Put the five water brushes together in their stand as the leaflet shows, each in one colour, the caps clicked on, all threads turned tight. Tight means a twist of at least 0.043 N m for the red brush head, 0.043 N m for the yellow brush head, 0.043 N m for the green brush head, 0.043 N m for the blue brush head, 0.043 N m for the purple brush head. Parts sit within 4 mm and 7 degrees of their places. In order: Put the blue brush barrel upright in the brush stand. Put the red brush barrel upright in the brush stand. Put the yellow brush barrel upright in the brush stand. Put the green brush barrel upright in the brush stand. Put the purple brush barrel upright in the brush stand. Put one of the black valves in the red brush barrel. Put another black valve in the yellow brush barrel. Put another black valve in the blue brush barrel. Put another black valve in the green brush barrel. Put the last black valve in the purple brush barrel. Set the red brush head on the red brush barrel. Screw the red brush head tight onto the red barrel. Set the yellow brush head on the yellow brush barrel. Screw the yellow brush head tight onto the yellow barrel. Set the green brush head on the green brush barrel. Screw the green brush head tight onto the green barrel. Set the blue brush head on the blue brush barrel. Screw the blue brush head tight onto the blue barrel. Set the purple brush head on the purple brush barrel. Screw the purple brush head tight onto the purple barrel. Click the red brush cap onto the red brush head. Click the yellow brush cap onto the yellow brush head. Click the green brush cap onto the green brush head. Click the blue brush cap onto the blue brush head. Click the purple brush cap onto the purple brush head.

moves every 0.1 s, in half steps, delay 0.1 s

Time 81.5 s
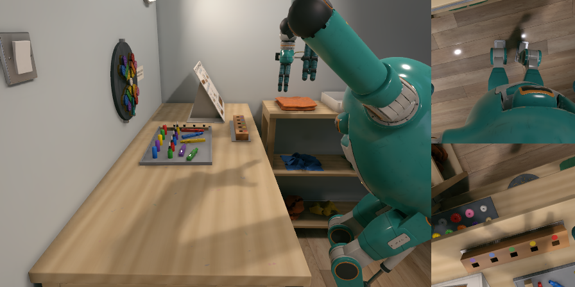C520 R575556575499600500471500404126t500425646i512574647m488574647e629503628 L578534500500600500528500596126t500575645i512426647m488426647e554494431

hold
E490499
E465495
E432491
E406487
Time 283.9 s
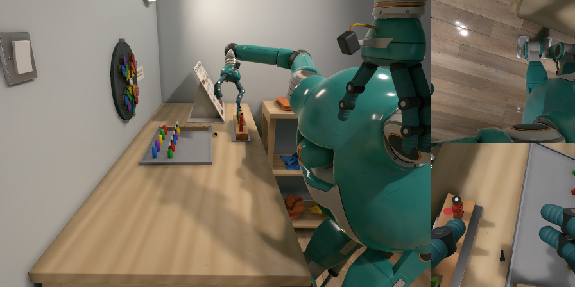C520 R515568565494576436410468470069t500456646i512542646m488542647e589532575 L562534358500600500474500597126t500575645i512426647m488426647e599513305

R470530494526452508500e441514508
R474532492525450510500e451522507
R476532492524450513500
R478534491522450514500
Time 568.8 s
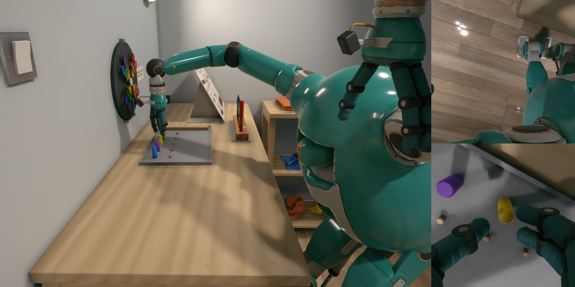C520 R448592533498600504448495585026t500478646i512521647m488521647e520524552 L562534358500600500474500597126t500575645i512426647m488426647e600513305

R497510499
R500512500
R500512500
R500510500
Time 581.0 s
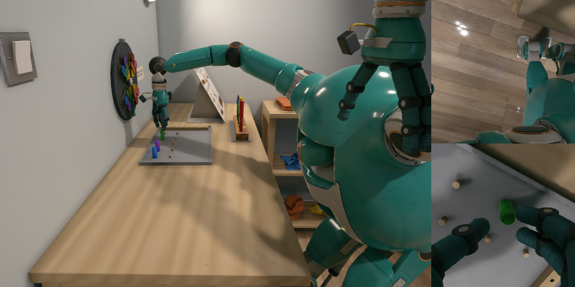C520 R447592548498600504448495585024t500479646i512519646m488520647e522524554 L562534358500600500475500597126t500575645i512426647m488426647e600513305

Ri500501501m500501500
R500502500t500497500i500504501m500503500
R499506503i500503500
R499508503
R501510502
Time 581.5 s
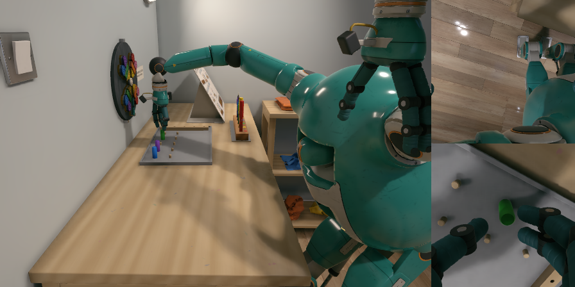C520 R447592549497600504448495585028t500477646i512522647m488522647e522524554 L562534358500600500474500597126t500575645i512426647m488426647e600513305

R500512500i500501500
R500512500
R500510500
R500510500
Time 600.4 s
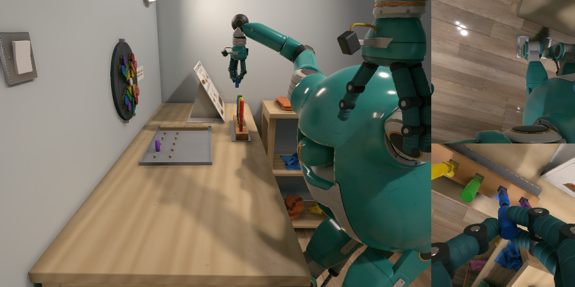C520 R527554596498600504449495586005t500490645i512511646m488513646e593528574 L562534358500600500474500597126t500575645i512426647m488426647e600513305

R503518503
hold
hold
hold
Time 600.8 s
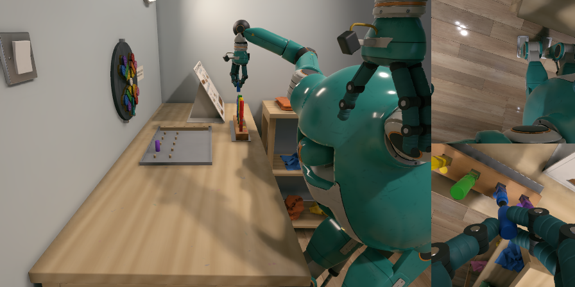C520 R529558598498600504450495586005t500490645i512511646m488513646e595530574 L562534358500600500474500597126t500575645i512426647m488426647e600513305

R500502500502500499500
R502506499
R506508500503500497500
R504510501
R502512499
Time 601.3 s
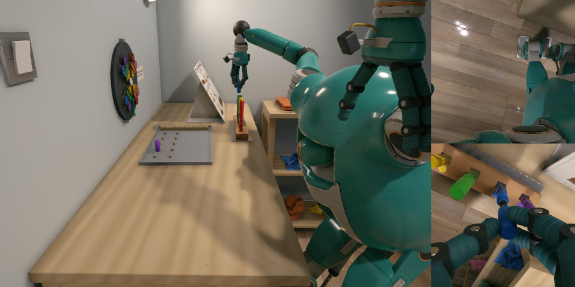C520 R529559598499600506450494586005t500490645i512511646m488513646e595530574 L562534358500600500475500597126t500575645i512426647m488426647e600513305

R500512500
R500512500
R500512500
R500512500
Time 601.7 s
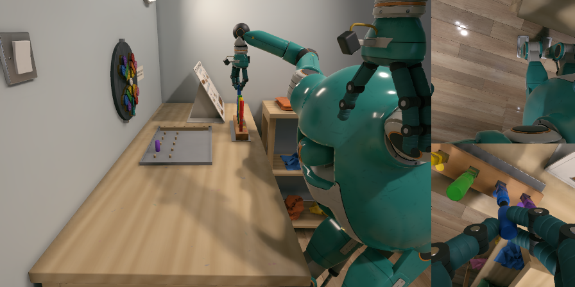C520 R529562598500600506450494586005t500490645i512511646m488513646e596531574 L562534358500600500475500597126t500575645i512426647m488426647e600513305

R500510500
R500510500
R500512500
R500512500
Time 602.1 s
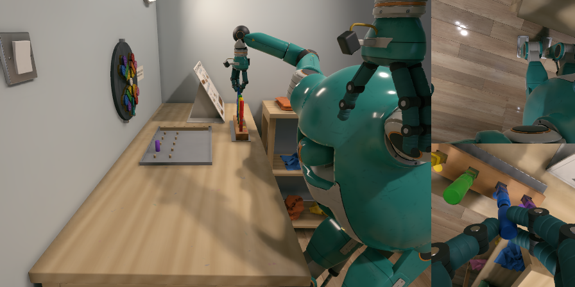C520 R529564598500600506450494586005t500490645i512511646m488513646e597532574 L562534358500600500474500597126t500575645i512426647m488426647e600513305

R500512500
R500510500
R500510500
R500512500
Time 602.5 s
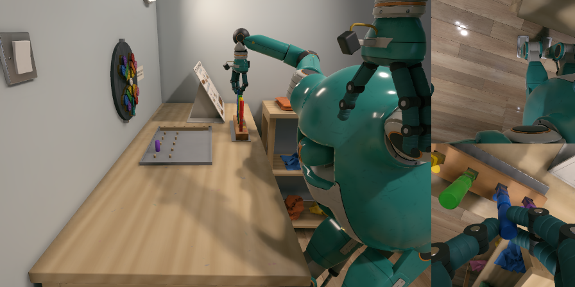C520 R529567598499600506450494586005t500490645i512511646m488513646e597533574 L562534358500600500474500597126t500575645i512426647m488426647e600513305

R500512500
R500512500
R500512500
R500512500
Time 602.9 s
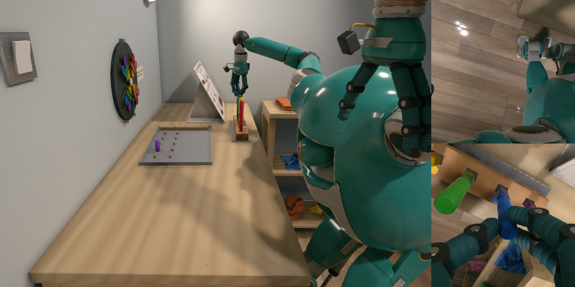C520 R529570597500600506450494586005t500490645i512511646m488513646e598534574 L562534358500600500474500597126t500575645i512426647m488426647e600513305

R500512500
R501516502
R501520502
R500500500
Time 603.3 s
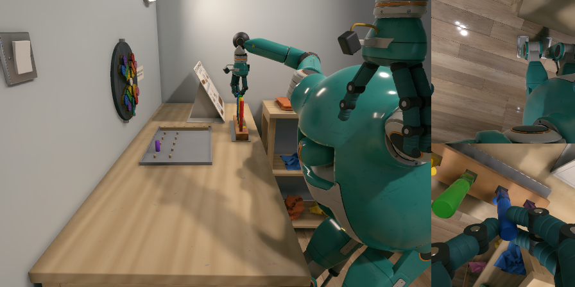C520 R529571597499600507450494586005t500490645i512511645m488512646e598534574 L562534358500600500475500597126t500575645i512426647m488426647e600513305

hold
hold
hold
hold
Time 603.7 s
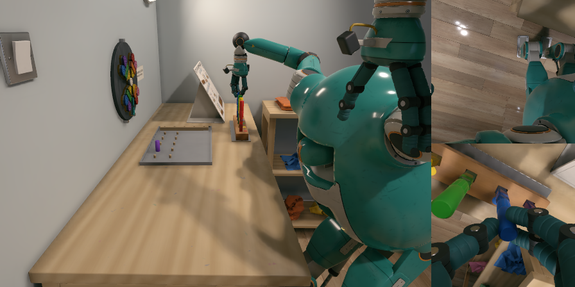C520 R529571597499600506450494586005t500489645i512510645m488512646e598534574 L562534358500600500474500597126t500575645i512426647m488426647e600513305

hold
R501502502t500511495i500494498m500491496
Rt500503499i500498500m500497499
Rt500499500i500501500m500501500
Rt500498500i500502500m500502500
Rt500497500i500504500m500503500
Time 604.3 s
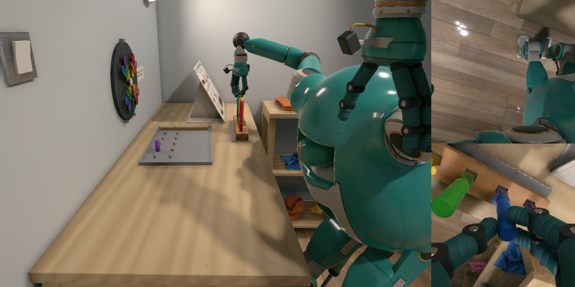C520 R529571598499600506450494586008t500487646i512511646m488514646e598534574 L562534358500600500475500597126t500575645i512426647m488426647e600513305

Rt500495500i500505500m500504500
Rt500492499i500507500m500507500
Rt500494500i500505501m500504501
Rt500497500m500501501
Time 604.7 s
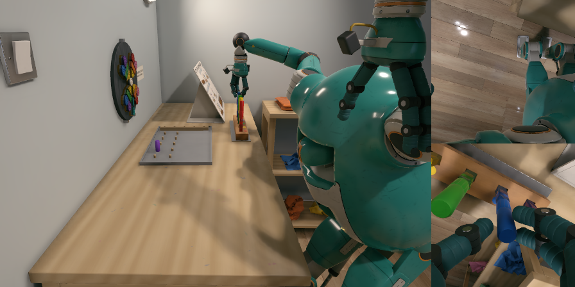C520 R529571598500600506450494586021t500481645i512517646m488519646e598534574 L562534358500600500474500597126t500575645i512426647m488426647e600513305

hold
R500496500
R500486500
R497476499
R490464497500494500500
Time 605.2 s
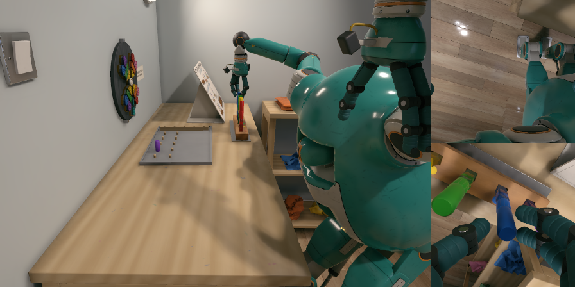C520 R529570598499600506450494586023t500479645i512519647m488519647e598534574 L562534358500600500475500597126t500575645i512426647m488426647e600513305

R478460493500484500500
R454474482500470500500
R429492474500460500500
R419508469498450501500
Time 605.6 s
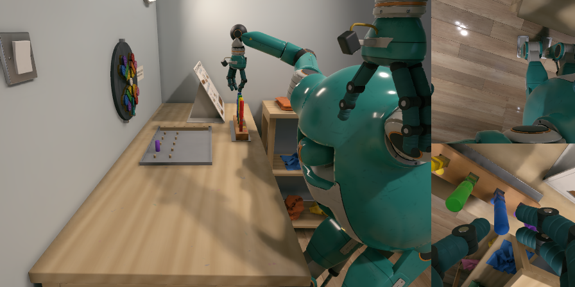C520 R524563596499600506440494580023t500479645i512519647m488519647e592531575 L562534358500600500475500597126t500575645i512426647m488426647e600513305

R418516465498446501500
R423520463500446500500
R427522460500446500500
R429526455498446501500
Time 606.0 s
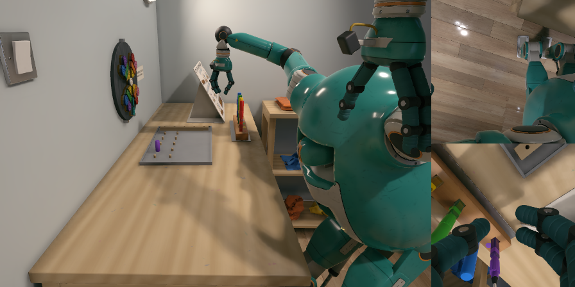C520 R507565588497600505414495551023t500479645i512519647m488519647e579531576 L562534358500600500474500597126t500575645i512426647m488426647e600513305

R431526450498446501500
R432526439498446501500
R434524428498452501500
R439524418498470501500
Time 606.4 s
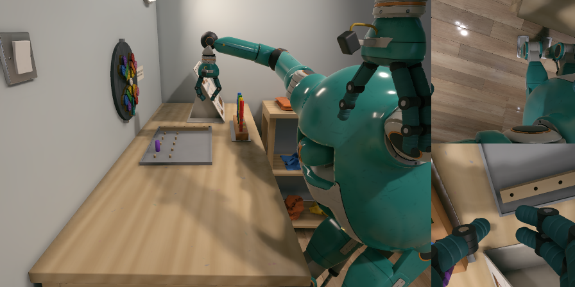C520 R491571577495600502401495513023t500479645i512519647m488519647e566530576 L562534358500600500475500597126t500575645i512426647m488426647e600513305

R444520414500486500500
R449516410
R450514407499498503500
R448510408
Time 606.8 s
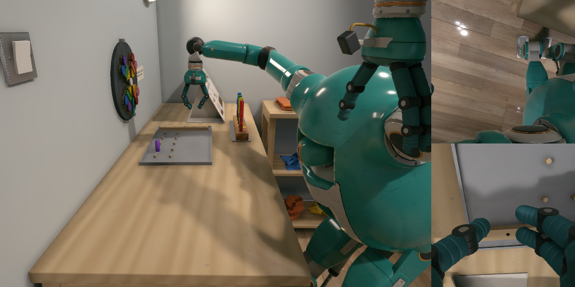C520 R479575559496600501400496498023t500479645i512519647m488519647e554528573 L562534358500600500474500597126t500575645i512426647m488426647e600513305

R447508410
R443508412
R440508413
R437508416
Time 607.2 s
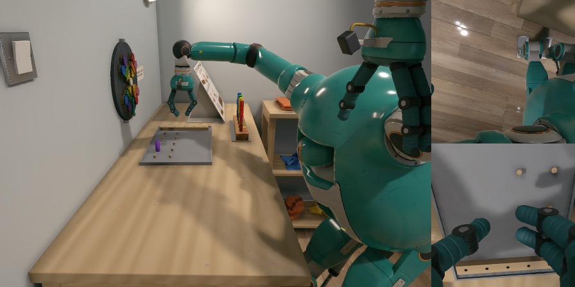C520 R467577540495600501400495498023t500479645i512519647m488519647e539525567 L562534358500600500475500597126t500575645i512426647m488426647e600513305

R436512421498500501500
R439522428
R445534441
R465546461
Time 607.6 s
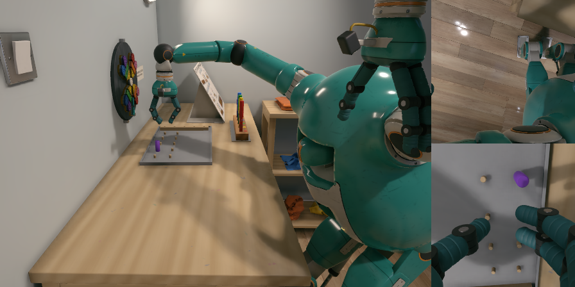C520 R453580522495600500400495498023t500479645i512519647m488519647e524522555 L562534358500600500474500597126t500575645i512426647m488426647e600513305

R483552483500500500500
R495542498
R500530500
R500516500
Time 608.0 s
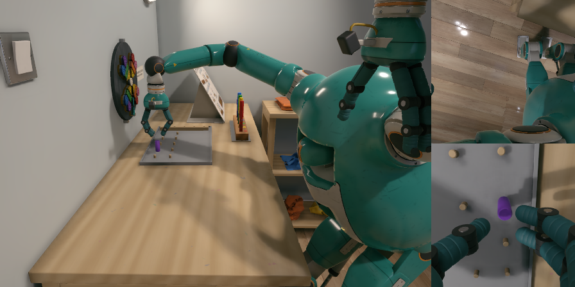C520 R448590517496600500400496498023t500479645i512519647m488519647e518523549 L562534358500600500475500597126t500575645i512426647m488426647e600513305

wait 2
Ri500501500m500501500
Rt500497500i500503500m500503500
R503502501
R503506501
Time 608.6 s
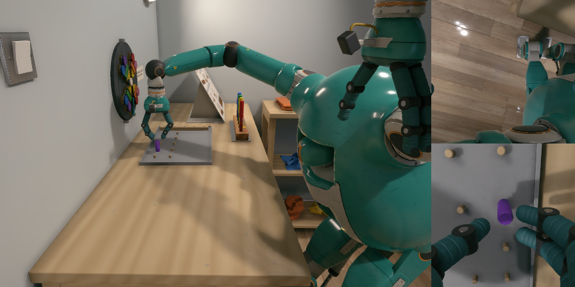C520 R448592517495600500400495498025t500479646i512520647m488520647e518523549 L562534358500600500474500597126t500575645i512426647m488426647e600513305

R500510500
R500510500i500501500m500501500
R500512500e501494497
R500512500e499494496
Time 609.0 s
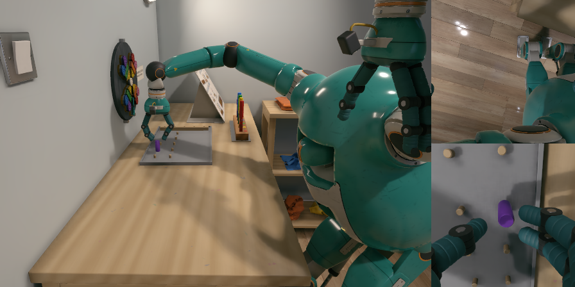C520 R448593517495600500400495498029t500476646i512522647m488522647e518524549 L562534358500600500474500597126t500575645i512426647m488426647e600513305

R500510500e499498498
R501512502e499498498
R500512500e500502500
R499510498
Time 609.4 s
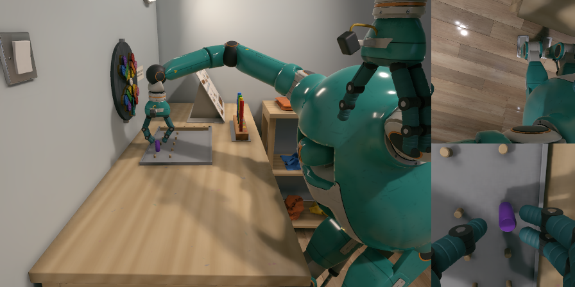C520 R449596517495600500400495498029t500476646i512523647m488523647e517523549 L562534358500600500474500597126t500575645i512426647m488426647e600513305

R500512500
R500510500
R500506500
hold
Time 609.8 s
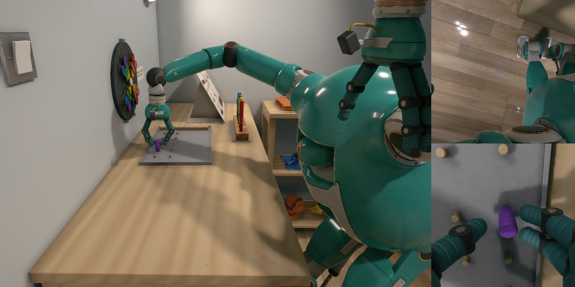C520 R448598517495600500400495498029t500476646i512523647m488523647e517523548 L562534358500600500474500597126t500575645i512426647m488426647e600513305

hold
hold
Rt500505500i500495500m500494500
hold
Rt500505500i500495500m500494500
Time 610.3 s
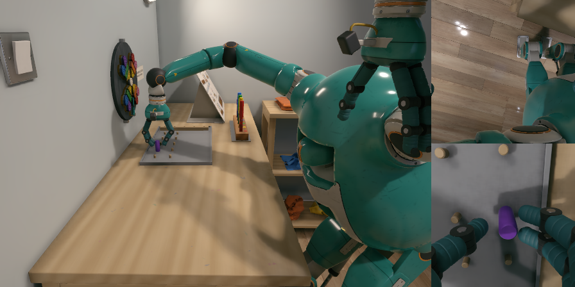C520 R448599517495600500400495498025t500479646i512521647m488520647e517523548 L562534358500600500475500597126t500575645i512426647m488426647e600513305

Rt500505500i500495500m500494500
Rt500505500i500495500m500494500
Rt500505500i500495500m500494500
Rt500505500i500495500m500494500
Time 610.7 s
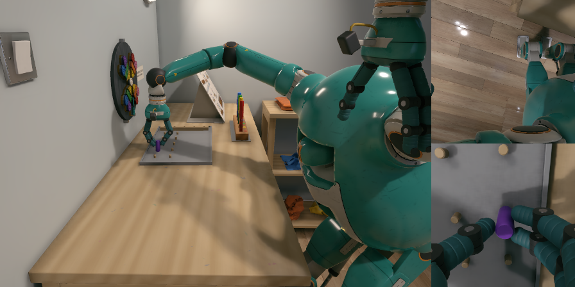C520 R448598517495600500400495498012t500485646i512515647m488513647e517523548 L562534358500600500475500597126t500575645i512426647m488426647e600513305

Rt500501500i500495500m500499499
Ri500497500m500499499
Rt500507497i500496498m500493497
Rt500514494i500493496m500488496
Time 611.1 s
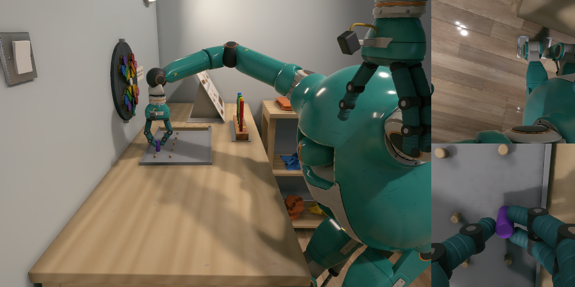C520 R448598517495600500400495498010t500485646i512512647m488512647e517523548 L562534358500600500474500597126t500575645i512426647m488426647e600513305

Ri500492496
R500494500
R500482500
R501466502m500491496
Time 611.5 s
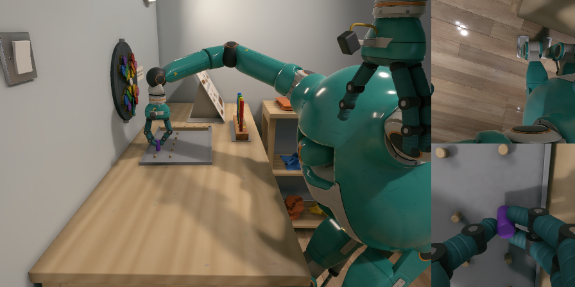C520 R448598517495600500400495498006t500488645i512511646m488510647e517523548 L562534358500600500474500597126t500575645i512426647m488426647e600513305

R503450503
R513438512
R528430531
R544430548
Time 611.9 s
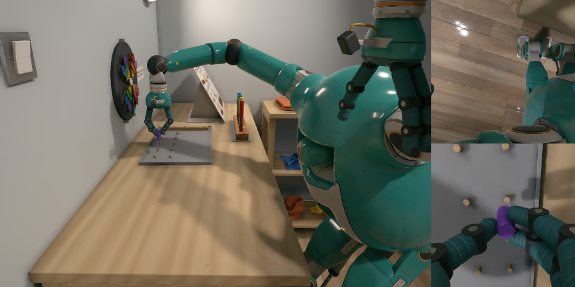C520 R450586519495600500400495498006t500488645i512511646m488510647e520521550 L562534358500600500474500597126t500575645i512426647m488426647e600513305

R557436558i500491496m500490496
R566444566t500513494i500490496m500489496
R570450571t500515493i500489495m500488495
R572454572499504498500t500516493i500488495m500487495
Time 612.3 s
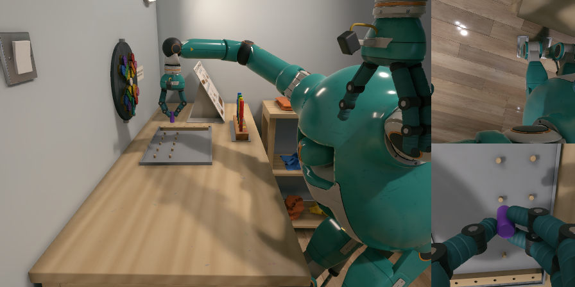C520 R463573532494600500400494498006t500488645i512511646m488510647e532523561 L562534358500600500475500597126t500575645i512426647m488426647e600513305

R574458571499510498500
R576462571499518498500e564532537
R577462573501526497500e564528531
R577464573501532497500e562524525
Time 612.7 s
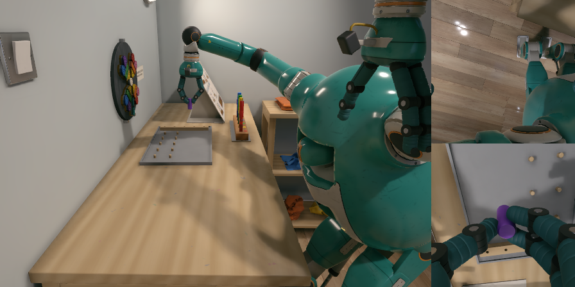C520 R479564548495600499400495508005t500488645i512511646m488510647e547530571 L562534358500600500474500597126t500575645i512426647m488426647e600513305

R575466573502534499500e569510520
R575470573502536499500e573492515
R573472574501538497500t500513494i500490496m500489495e574486510
R568472573499538498500t500511496i500491497m500490496e568488506
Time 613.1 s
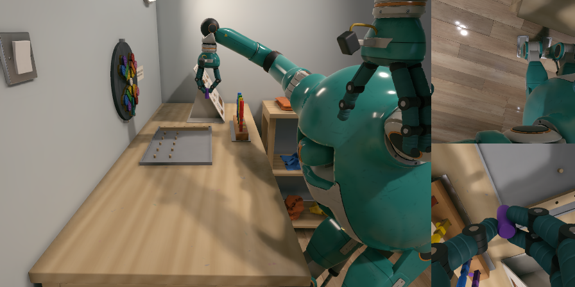C520 R496557563495600501406495533005t500488645i512511646m488510647e562533576 L562534358500600500474500597126t500575645i512426647m488426647e600513305

R563476575500538500500t500510496i500492497e562482501
R561480578502538499500e559482498
R559482583502538499500t500511495m500491496e556480495
R558486588502538499500e547480494
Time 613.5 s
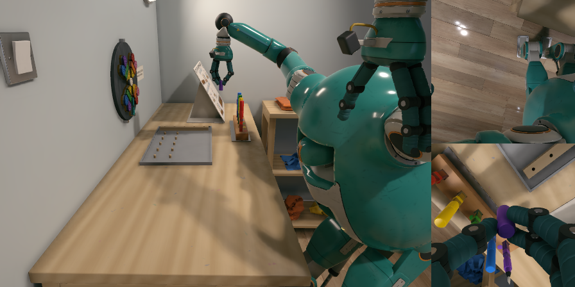C520 R510552580496600502419495558006t500488645i512511646m488510647e576530576 L562534358500600500474500597126t500575645i512426647m488426647e600513305

R558490592500538500500e540486494
R553496591500536500500e532492495
R550504588502532499500i500491496m500490496
R542514578502526499500t500513494i500490496m500489495
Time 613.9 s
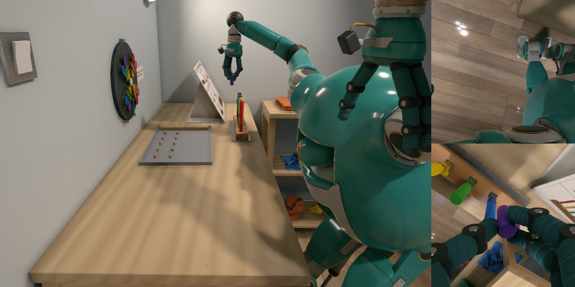C520 R522551600497600503438496578006t500488645i512512646m488510647e585527575 L562534358500600500475500597126t500575645i512426647m488426647e600513305

R532526561502520499500t500515493i500488495m500488494
R520534539502514499500m500487494
R509532520502508499500t500510496i500492497m500491497
R503524508500504500500
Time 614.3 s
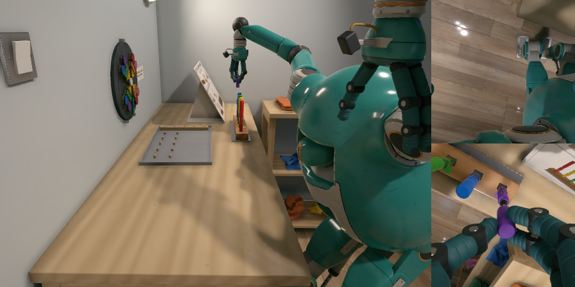C520 R529556611498600504449496586005t500488645i512511646m488510647e589528575 L562534358500600500474500597126t500575645i512426647m488426647e600513305

R500512500500502500500
Rt500511495
hold
hold
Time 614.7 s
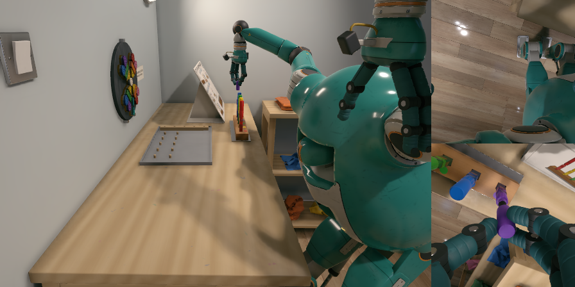C520 R529559612498600504450495587006t500488645i512511646m488510647e589529575 L562534358500600500474500597126t500575645i512426647m488426647e600513305

R502500499502500499500
R506502500503500497500
R507506502503500497500
R503510501501500497500
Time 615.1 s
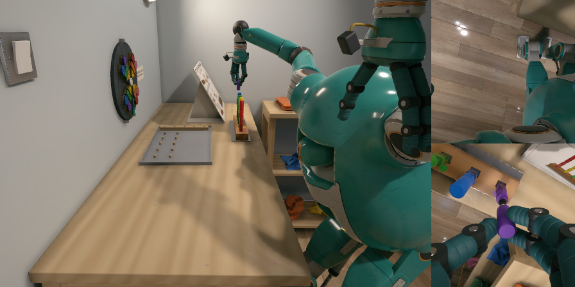C520 R530559612499600505450495587006t500488645i512512646m488510647e590529575 L562534358500600500474500597126t500575645i512426647m488426647e600513305

R500512500
R500512500
R500510500
R500510500
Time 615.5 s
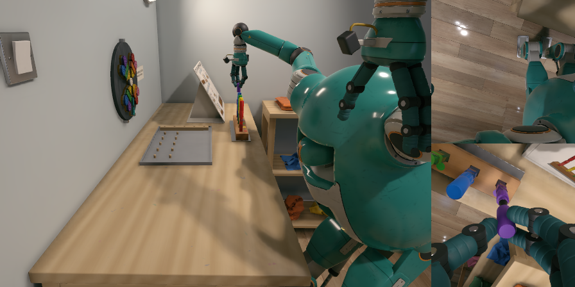C520 R530561612500600506450495587006t500488645i512512646m488510647e591530575 L562534358500600500475500597126t500575645i512426647m488426647e600513305

R500512500
R500512500
R500512500
R500512500
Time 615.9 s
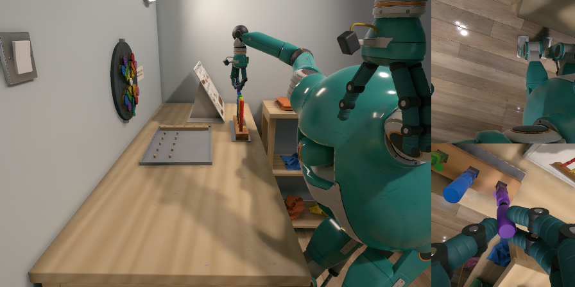C520 R530564612500600506450495587006t500488645i512512646m488510647e591531575 L562534358500600500475500597126t500575645i512426647m488426647e600513305

R500512500
R500510500
R500510500
R500512500
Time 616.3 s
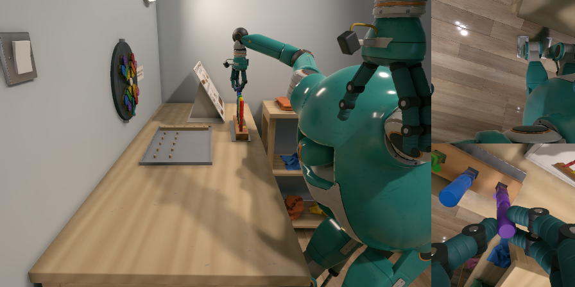C520 R530566612500600506450495587006t500488645i512512646m488510647e592532575 L562534358500600500474500597126t500575645i512426647m488426647e600513305

R500512500
R500512500
R500512500
R501510502
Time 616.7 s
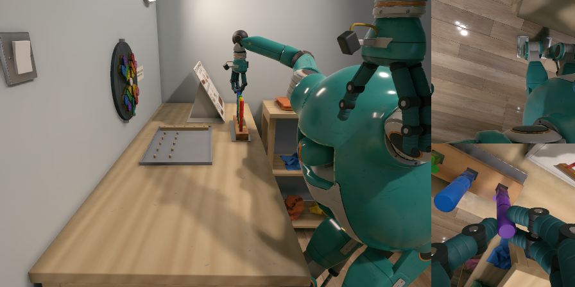C520 R530569612500600506450495587006t500488645i512512646m488510647e592533575 L562534358500600500474500597126t500575645i512426647m488426647e600513305

R503510501
R502514499i500491496m500489495
R500516500t500512495i500489496m500488495
R501518502t500514494i500488496m500487495
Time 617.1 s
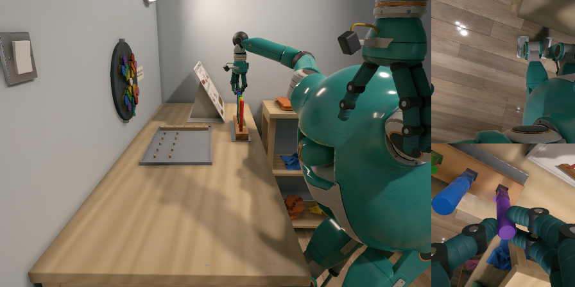C520 R530570612499600506450495587005t500488645i512511646m488510647e593534575 L562534358500600500475500597126t500575645i512426647m488426647e600513305

R501500502t500515493i500489496m500488495
hold
hold
R500502500
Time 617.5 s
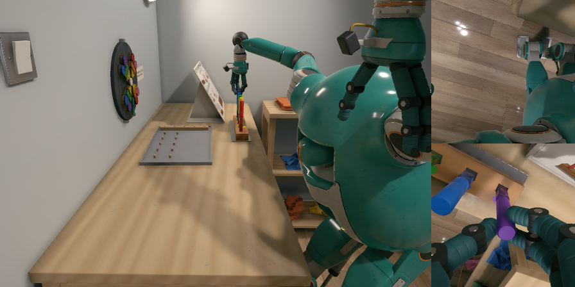C520 R530570612500600506450495587005t500488645i512511646m488509647e593534575 L562534358500600500474500597126t500575645i512426647m488426647e600513305

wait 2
Rt500511496i500492497m500492497
Rt500503499i500498499m500498499
Rt500499500i500501500m500501500
Rt500498500i500502500m500502500
Rt500497500i500503500m500503500
Rt500496500i500504500m500505500
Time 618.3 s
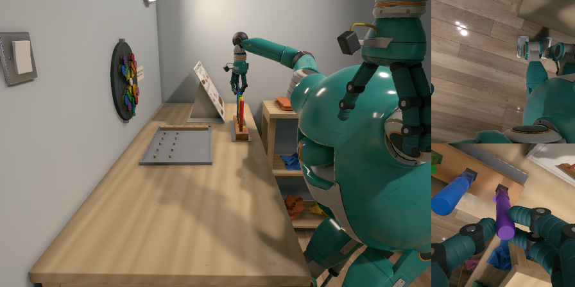C520 R530571612500600506450495587010t500485646i512513646m488511647e593534575 L562534358500600500475500597126t500575645i512426647m488426647e600513305

Rt500487500i500514500m500517500
Rt500486500i500514500m500517500
Rt500490500m500512500
hold
